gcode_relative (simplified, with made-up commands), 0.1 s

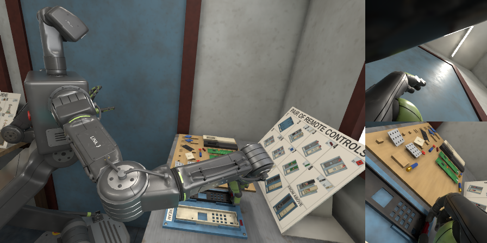R 419 -539 17, 6 -8 -100, 60 80 -3, 11, tips 18 28 107, 18 65 108, 6 44 66, -10 41 59, -21 41 54. L 217 148 202, 84 -24 49, 44 -24 -86, 96, tips 15 12 123, 21 -106 124, 4 -106 125, -13 -107 122, -28 -104 102. Base. Camera -19 -822 435, 57 75 -33, 81 -58 8

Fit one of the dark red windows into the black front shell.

T1 G91 G1 X0.0 Y0.0 Z0.0 A0.0 B0.0 C0.0 S7.6
